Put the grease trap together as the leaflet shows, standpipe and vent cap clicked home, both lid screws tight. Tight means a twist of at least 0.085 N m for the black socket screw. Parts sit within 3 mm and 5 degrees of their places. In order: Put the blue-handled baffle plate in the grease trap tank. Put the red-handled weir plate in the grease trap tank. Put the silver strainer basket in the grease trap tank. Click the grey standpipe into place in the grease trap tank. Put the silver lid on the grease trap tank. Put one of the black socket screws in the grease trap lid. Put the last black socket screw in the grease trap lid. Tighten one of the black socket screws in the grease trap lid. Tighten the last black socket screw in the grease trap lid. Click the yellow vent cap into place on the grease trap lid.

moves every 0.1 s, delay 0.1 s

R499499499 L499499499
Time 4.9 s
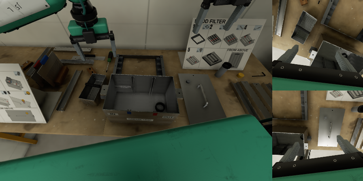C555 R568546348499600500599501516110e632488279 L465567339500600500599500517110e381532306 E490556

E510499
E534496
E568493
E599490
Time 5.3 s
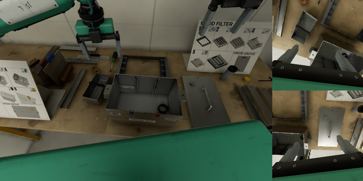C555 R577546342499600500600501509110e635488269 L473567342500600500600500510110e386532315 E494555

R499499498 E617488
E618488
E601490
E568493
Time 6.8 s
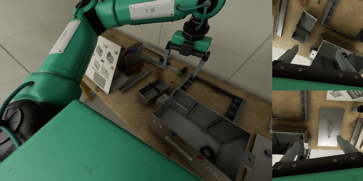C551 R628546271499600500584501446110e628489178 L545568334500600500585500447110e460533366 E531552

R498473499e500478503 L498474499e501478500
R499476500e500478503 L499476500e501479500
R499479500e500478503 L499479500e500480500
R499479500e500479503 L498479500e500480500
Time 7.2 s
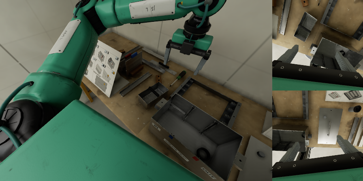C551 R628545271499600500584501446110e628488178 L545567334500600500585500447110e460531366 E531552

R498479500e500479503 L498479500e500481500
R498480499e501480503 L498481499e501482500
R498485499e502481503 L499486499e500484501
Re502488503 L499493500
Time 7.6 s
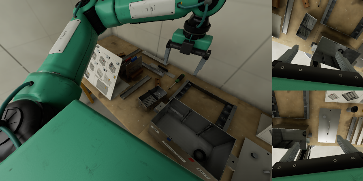C551 R628545271499600500584501446110e628489178 L545567334500600500585500447110e460533366 E531552

hold
hold
hold
hold
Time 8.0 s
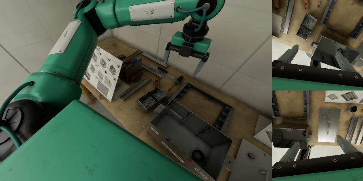C551 R628548271499600500584501446110e629489178 L545569335500600500585501447110e460533366 E531552

R498498499
R499498498
R502498497500502500500
R505498495501504500500
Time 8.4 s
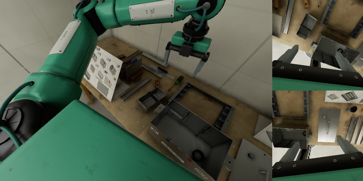C551 R628547271499600500584501446110e629489178 L545569335500600500585500447110e460533366 E531552

R507498492501506499500
R510497489501507499500
R513497486502509499500e498504487
R516498484502511500500e498505484
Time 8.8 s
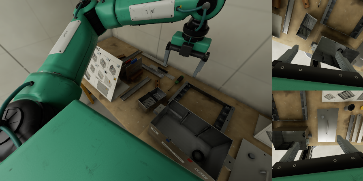C551 R631547268500600501579501439110e629491174 L545569335500600500585500447110e460533366 E531552

R517499482502513500500e499508483
R519500480502514500500e499510481
R520501478503515501500e499512478
R521503476503516501500e500515477
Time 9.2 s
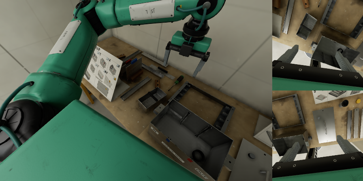C551 R639547261500600505567504426110e628495165 L545569335500600500585500447110e460533366 E531552

R520505475503517502500e501518477 L498499499
R519508475503518502500e501520478
R519511475503518503500e501522479
R517514476502518504500e502525480
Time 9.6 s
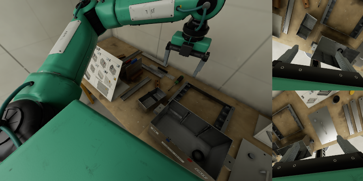C551 R649549250499599510545510411110e628503154 L545569335500600500585500447110e460533366 E531552

R516517478502519505500e504528482
R514520481502518505500e505530485
R511523484502517506500e506532488
R509525488501517506500e507533491
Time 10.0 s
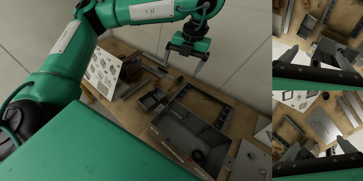C551 R657557241495599515519516403110e629516145 L545569335500600500585500447110e460533366 E531552

R506526493501516507500e509535495
R503527498500514507500e511537499
R501528503499513507500e513537504
R499527508499513506500e514536509
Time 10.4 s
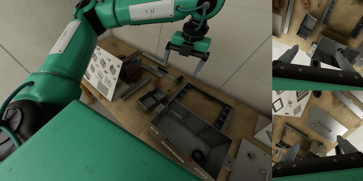C551 R660571238487597519491518402110e633534142 L545569335500600500585500447110e460533366 E531552

R497526512499511506500e514536511
R495524516498510505500e515532516
R493521520497509504500e517527521
R492519522496508504500
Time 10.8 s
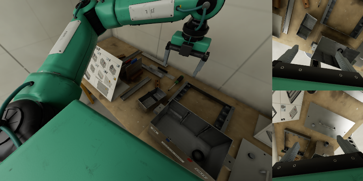C551 R660581242482596520475515404110e637544146 L545569335500600500585500447110e460533366 E531552

R491517524496507503500
R490514525496506501500e514517526 Le501501499
R489511525496506500500e514510527
R488507528496506499500e515506532
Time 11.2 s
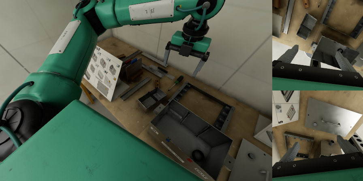C551 R657589253480597516463507407110e645554158 L544569335500600500585501447110e460533366 E531552

R489505527495505498500e513505530
R491504523495504497500e511501528
R491502521496504496500e510497527
R492499519496504495500e509494525
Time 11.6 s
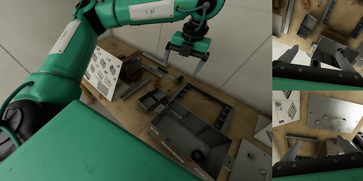C551 R653593263482598510457502410110e649556167 L545569335500600500585501447110e460533366 E531552

R493497517496504495500e508493524
R494496516497504495500e507494523
R495497514497503495500e505493520 Le502501500
R496496512497503495500e504493520
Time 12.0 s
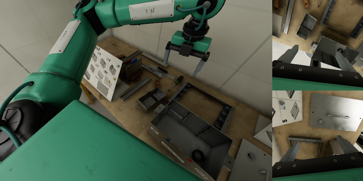C551 R651592271490599505451499413110e652552177 L545569334500600500585500447110e460533366 E531552

R496495510498503496500e503491516 Le501501500
R497496508498503496500e502490512
R497496506499502496500
R498496505499501497500
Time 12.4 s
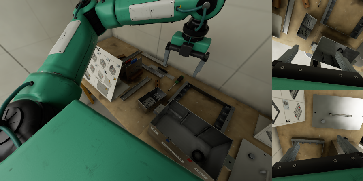C551 R650591276496600501448499415110e653548183 L545569334500600500585501447110e460533366 E531552

R498497503499501498500
R498497502
R498498501500500499500
hold
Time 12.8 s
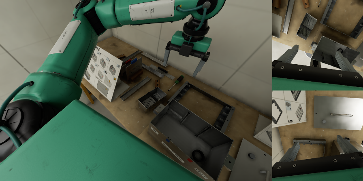C551 R650590278499600500446500416110e653547186 L545569334500600500585500447110e460533366 E531552

hold
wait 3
R497498499
hold
R498498499
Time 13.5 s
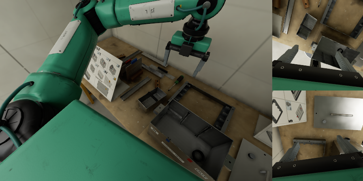C551 R650590278500600500446500416110e653547186 L545569334500600500585500447110e460533366 E531552

hold
hold
L493504510500489500496
L487510522500477500489
L481516533500467499500
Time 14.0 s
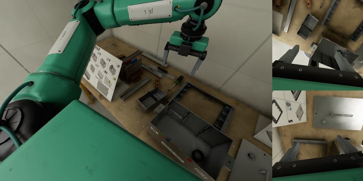C551 R650590278500600500446500416110e653547186 L542571339499600500592501462099e456534367 E531552

L478519539500460499494
L476520542500456500500
L477520543500455500493e470509500
L477521543500455500500e473508499
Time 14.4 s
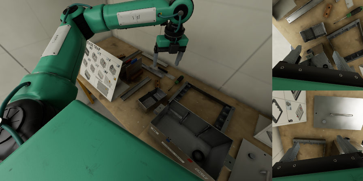C551 R650590278500600500446500416110e654547185 L535578354500600500599500516086e446538367 E531552

L476520543501455500493e475508498
L476520543501455500500
L476520544500455500493
L477520543500455500500
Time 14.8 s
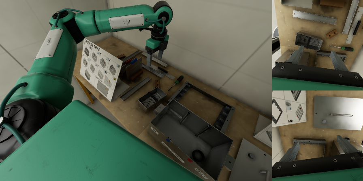C551 R650590278500600500446500416110e653547185 L525588374500600500567500575072e434542366 E531552

L476521543500455500493
L477521543501455500500
L477521543501455500493e493508499
L477520543500455500500e495506499
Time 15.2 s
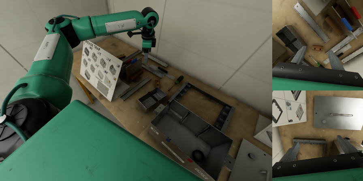C551 R650590278500600500446500416110e654547185 L516597393500600500505500600058e427547365 E531552

L477520542500456500495e499506500
Re500497504 L479519539501459500500
L482515534501464500497
L486511526501473500500
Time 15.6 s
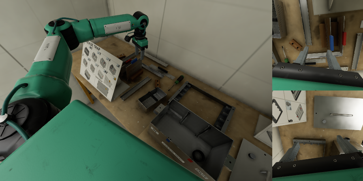C551 R650590278500600500446500416110e653546185 L505607412500600499439501579050e425550365 E531552

L490508517501481500500
L495504508501490500500
hold
hold
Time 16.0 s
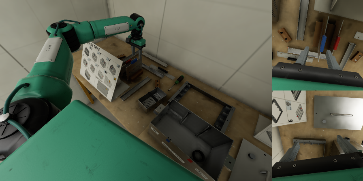C551 R650590278500600500446500416110e653546185 L503609418500600500426500567050e426551365 E531552

hold
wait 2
L499498499
hold
hold
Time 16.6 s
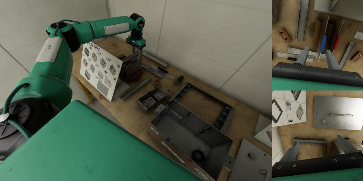C551 R650590278500600500446500416110e653546185 L503609417500600500426500567050e426551365 E531552

hold
L496505505
L492511510499500500500
L493517509
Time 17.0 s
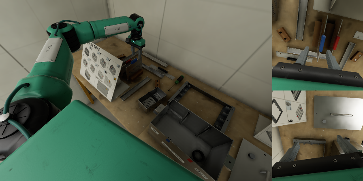C551 R650590278500600500446500416110e653546185 L502611419500600500426500567050e426551365 E531552

L495519505
L497519502
L498517500
L500515499
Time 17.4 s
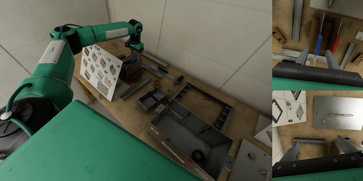C551 R650590278500600500446500416110e653546185 L500619421500600499426501567050e427554365 E531552

L499512499
L499506499
hold
hold
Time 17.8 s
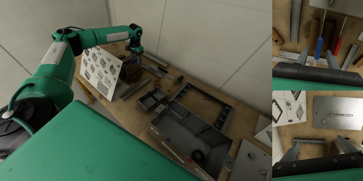C551 R650590278500600500446500416110e653546185 L500623421500600499426500567050e427557365 E531552

L499499499500500500460
L499499499500500500460
L500499499500500500460
hold
hold
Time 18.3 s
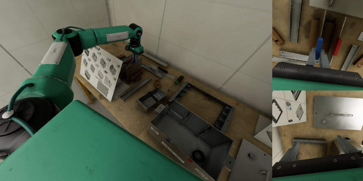C551 R650590278500600500446500416110e653546185 L501623421500600499426501567012e427557365 E531552

hold
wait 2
E491501
E467502
E436504
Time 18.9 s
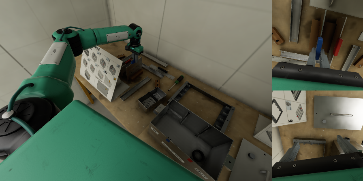C551 R649590279500600500447500415110e654546186 L499623421500600499425501567011e426557365 E531552

E411505
E404506
E419505
hold
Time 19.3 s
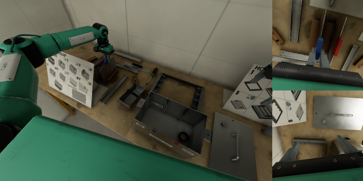C552 R627589323500600500476500403110e660546237 L440623412501600499408501540011e388556336 E513553

hold
hold
hold
L499499499
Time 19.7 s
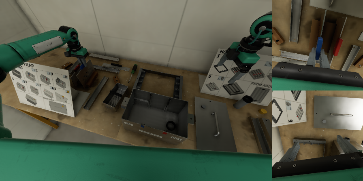C553 R610589344500600500493500400110e657546264 L410622399501600499403501524011e372556315 E503553

hold
hold
L499486499
L499471499
L499452499
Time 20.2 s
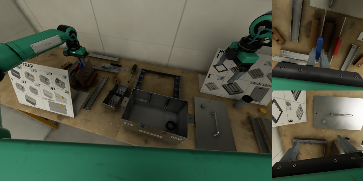C553 R610589344500600500493500400110e657546264 L410619399501600499403501524011e372556314 E503553

L500439498
L501431498
L502429499
L502429499
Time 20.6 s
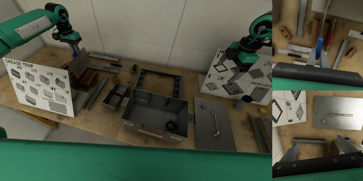C553 R610589344500600500493500400110e657546264 L410594399500600499403500524011e371547314 E503553

L501431499e511470505
L501432498e513470506
L504433496e514470504
L517445486501499500500e510473501
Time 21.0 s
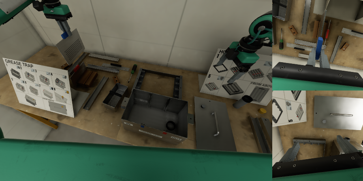C553 R610589344500600500493500400110e657546264 L410566399501600499403501524011e375535315 E503553

L532461474501498500500e504475496
L543481464500498501500e500485495
L549497460500498500500e498494496
L552508459500497500500
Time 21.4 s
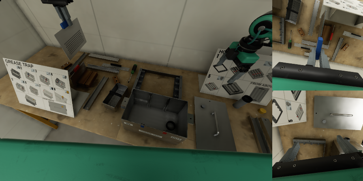C553 R610589344500600500493500400110e657546264 L425552387500600500402500521011e376525313 E503553

L551512458499497500500
L551514458499498500500
L552515458499498500500
L552515458500497500500
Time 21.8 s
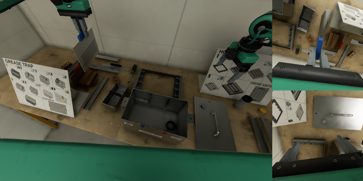C553 R610589344500600500493500400110e657546264 L449559368499600500401499517011e377525314 E503553

L551515458500497499500e517496512
L551514458499498499500
L551514459499498500500
L552515459500497500500
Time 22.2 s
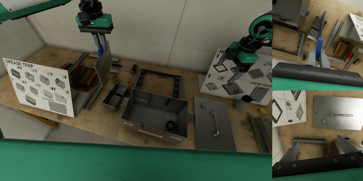C553 R610589344500600500493500400110e657546264 L468564353500600500401500514011e382523318 E503553

L552515458500497500500
L551515458499498500500
L551515458499498499500e543492518
L550514458500497499500e547493517
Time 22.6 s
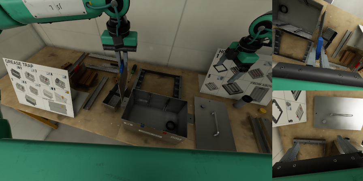C553 R610589344500600500493500400110e657546264 L490571335499600500400499510011e397521326 E503553

L548514459500497500500e551495516
L544513463e549498514
L537512469499499499500e542500510
L524512479499499499500e529501506
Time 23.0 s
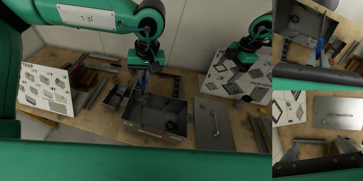C553 R609589344500600500493500400110e656546264 L510578319499600501400499506011e417518332 E503553

L512511488500499500500e518503504
L504506494
hold
hold
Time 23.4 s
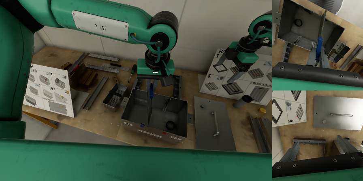C553 R609589344500600500493500400110e656546265 L515582315499600501400499505011e426518333 E503553

hold
hold
hold
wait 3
L496504503499499499500
